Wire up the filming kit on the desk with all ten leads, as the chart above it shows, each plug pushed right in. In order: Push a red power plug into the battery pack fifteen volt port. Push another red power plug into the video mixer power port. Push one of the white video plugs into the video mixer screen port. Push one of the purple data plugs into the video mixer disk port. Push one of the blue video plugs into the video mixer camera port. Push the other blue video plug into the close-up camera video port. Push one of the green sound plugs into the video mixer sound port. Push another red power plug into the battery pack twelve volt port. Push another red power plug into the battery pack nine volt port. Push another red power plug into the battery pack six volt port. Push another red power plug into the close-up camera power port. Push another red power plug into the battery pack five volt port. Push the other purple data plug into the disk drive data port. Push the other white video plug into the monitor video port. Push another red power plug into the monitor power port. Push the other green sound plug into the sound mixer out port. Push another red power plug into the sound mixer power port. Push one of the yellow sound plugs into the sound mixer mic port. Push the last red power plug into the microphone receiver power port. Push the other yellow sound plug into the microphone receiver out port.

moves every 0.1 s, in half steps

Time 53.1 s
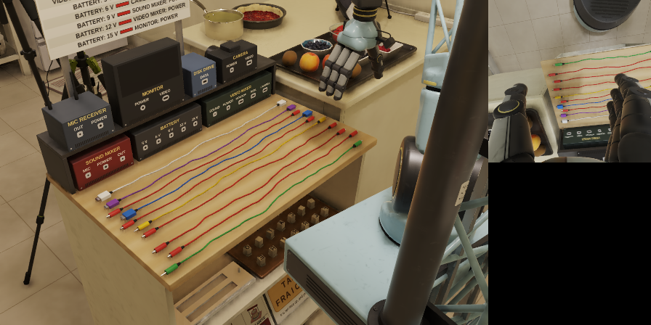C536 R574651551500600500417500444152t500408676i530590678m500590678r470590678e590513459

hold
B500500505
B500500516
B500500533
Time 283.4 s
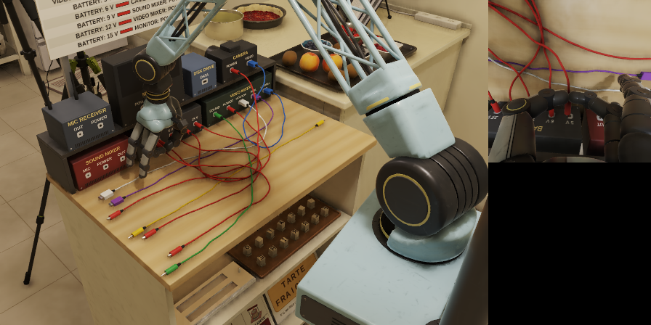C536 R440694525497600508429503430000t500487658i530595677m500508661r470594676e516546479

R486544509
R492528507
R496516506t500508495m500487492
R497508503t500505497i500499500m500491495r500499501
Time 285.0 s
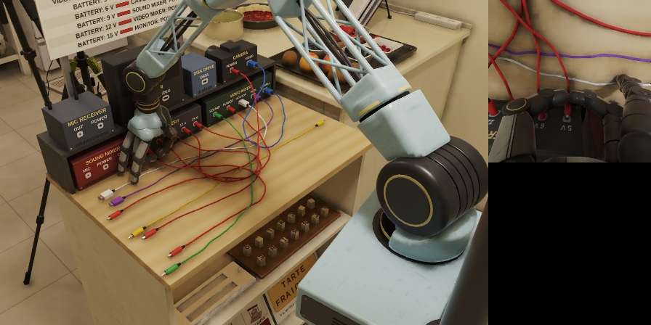C536 R432703532497600509429504430000t500487658i530594677m500507661r470595677e509556483

R495502508
R497500503501498502500
R499496503t500505497m500492495
R499492503503496501500t500506496m500490494
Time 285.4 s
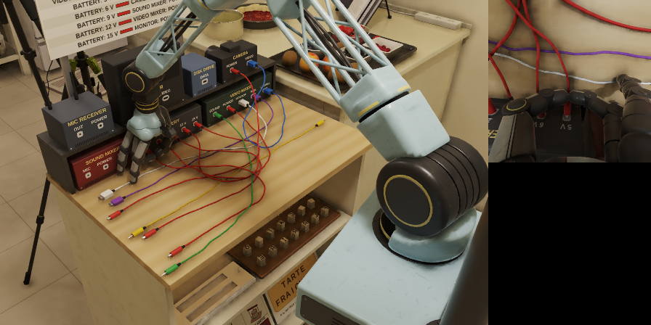C536 R431703533496600509429504430000t500487658i530594677m500507661r470595677e509557484

R499490503503496501500t500507496i500501499m500489493
R496490501503496503500t500508495m500487492
R497488503t500509494m500486491
R497486503501498504500t500510494m500485490
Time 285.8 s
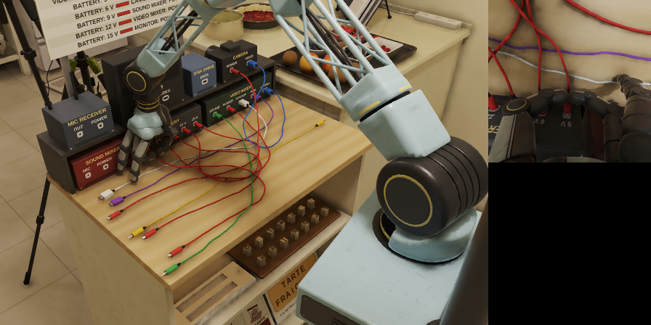C536 R432701533495599510431504428000t500487659i530595676m500507661r470595677e510555483

R495486504501498504500
R495488504
Rm500484490
R496494501
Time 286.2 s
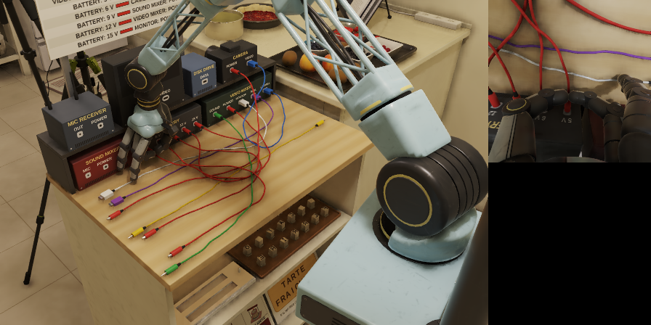C536 R432700533494599510431503427000t500487659i530595676m500508661r470595677e511554483

hold
R496494501503498501500
R491494505504496505500
R488492509507494506500
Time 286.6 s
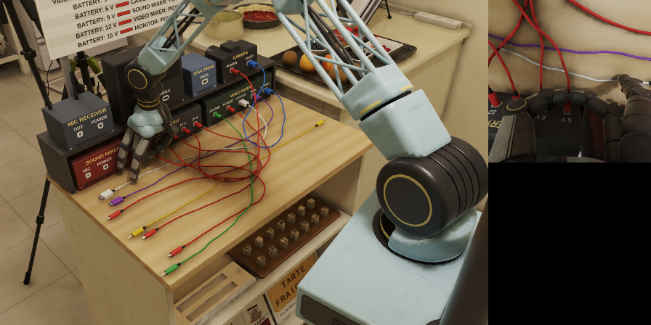C536 R432700533494599511432504427000t500486659i530595676m500508661r470595677e511554483

R486490514507494506500
R483490513
R485494512
R487496511501498504500
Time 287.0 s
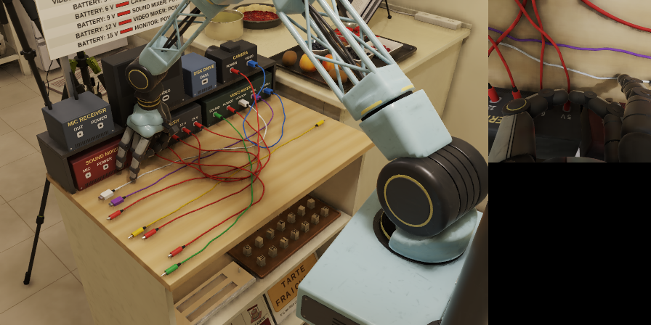C536 R431700534491599513434504425000t500486659i530595676m500508661r470595677e511554483

hold
hold
R491494505
R496494501
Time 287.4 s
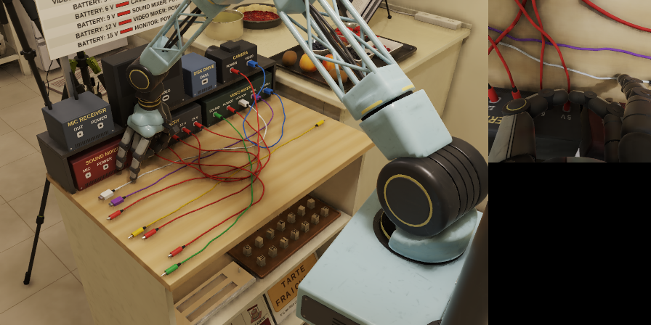C536 R431700534490599513434504425000t500486659i530595676m500508661r470595677e511553483

R498496501t500507495i500508497m500490493r500508496
Rt500499498i500520489m500501497r500520488
R496496501t500494499i500522487m500509498r500520488
Rt500494499i500518488m500510499r500516489
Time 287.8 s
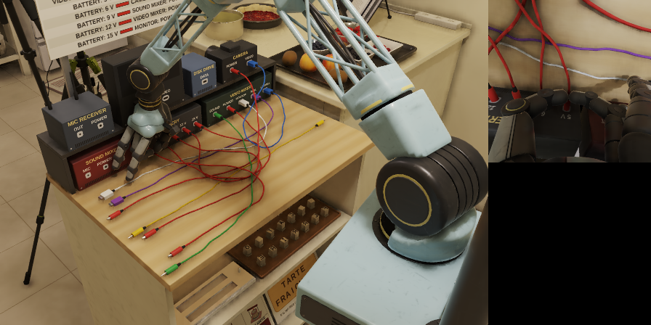C536 R431699534490599513434503425002t500485658i530612667m500510659r470611667e512553483

Rt500494500i500513490r500514489
Rt500495500
R500498500t500497500
Rt500499500
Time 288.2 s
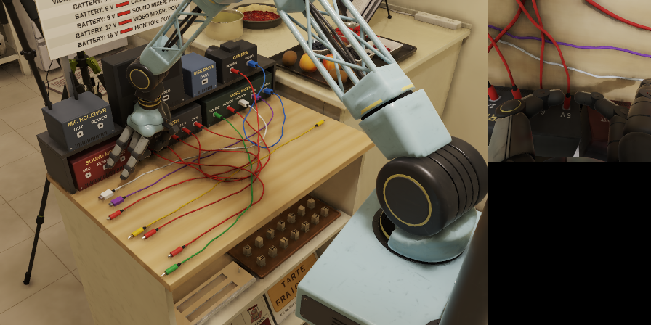C536 R430699534490599513434503425016t500479658i530624658m500518660r470624657e512553482

R501490497t500501500
R504482494
R510474488
R518470479
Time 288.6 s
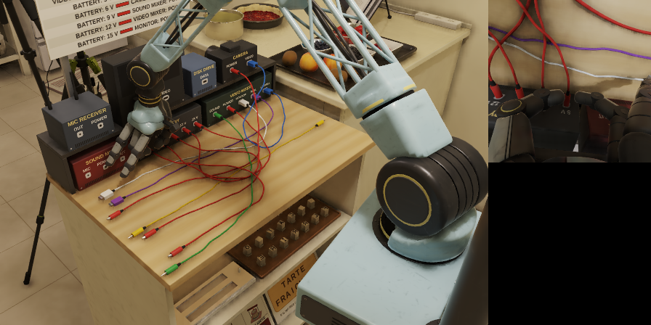C536 R431697533490599514434503425015t500480658i530624658m500518660r470625657e513550481

R524460468500496500500
R527448458500490500500
R524440455498478501500
R516438456496468501500
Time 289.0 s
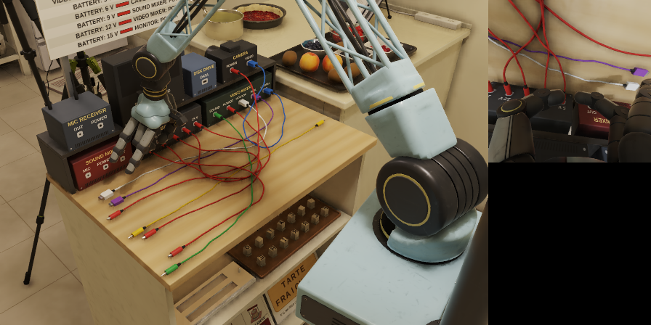C536 R436688526488598514438504421015t500480658i530624658m500518660r470625657e520540476

R505440460496462501500
R497442463496460499500
R490446466496458499500
R486450469494458500500
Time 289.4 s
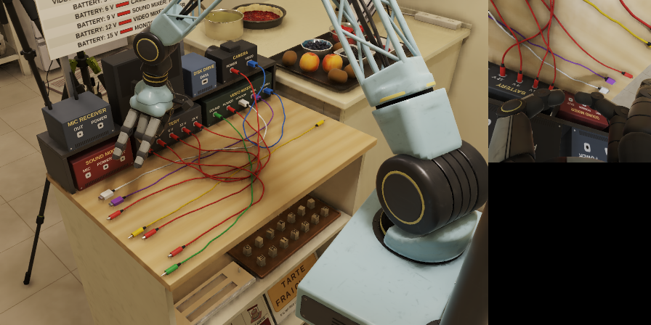C536 R437676518485599508461502408015t500480658i530624658m500518660r470625657e530534475

R485452469494460502500
R484454468494460502500
R483460464494460500500
R482468462496460499500
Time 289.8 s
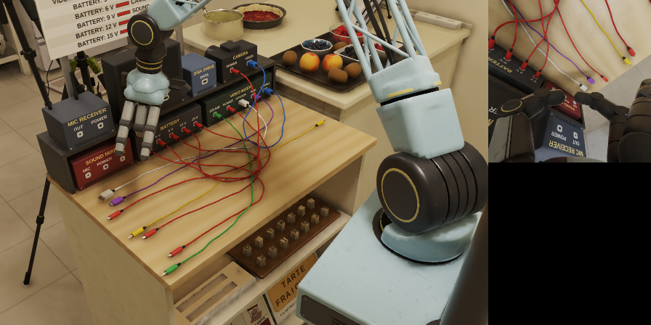C536 R433665510483599500493498400015t500480658i530624658m500518660r470625657e536533478

R480480463496460499500
R480490458496460499500
R480506458496460499500
R478522457496460499500
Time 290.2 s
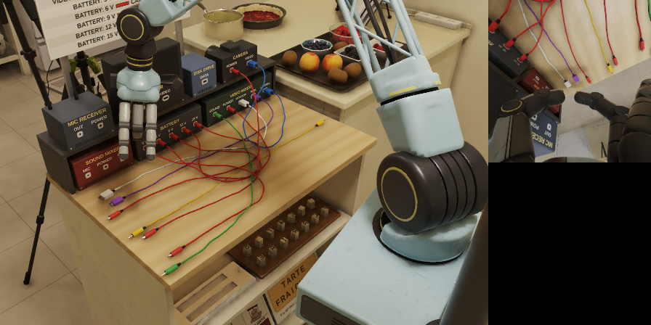C536 R430662501485599493522496403015t500480658i530624658m500518660r470625657e537536481

R476536458496460499500
R475550460495460498500
R474560465495460498500
R473566472496460499500
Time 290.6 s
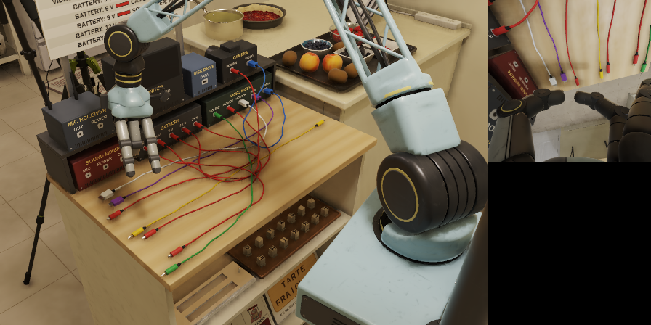C536 R425672493489598486549493413015t500480658i530624658m500518660r470625657e531545488

R476564486497464499500
R477556500497470499500
R478544510497480499500
R478534515498486501500
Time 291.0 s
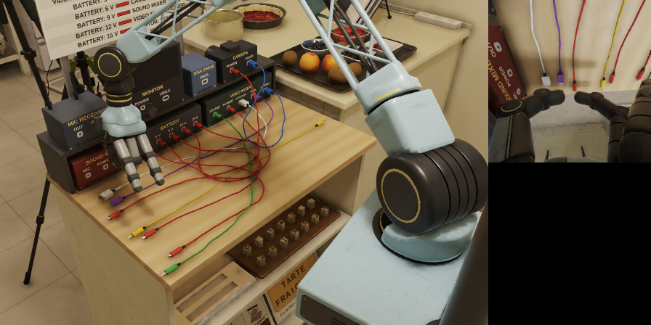C536 R420684492494598481567490426015t500480658i530624658m500518660r470625657e524557494

R483522513
R490514508
R498506505502500499500
hold
